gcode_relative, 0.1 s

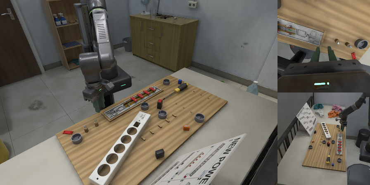R 425 -179 77, 0 1 -100, 54 -84 -1, 27. Base. Camera 1012 -306 556, -71 41 -58, 52 86 -3

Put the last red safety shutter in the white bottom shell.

G91 G1 X1.6 Y-22.8 Z0.1 A0.0 B0.1 C3.0 S26.7
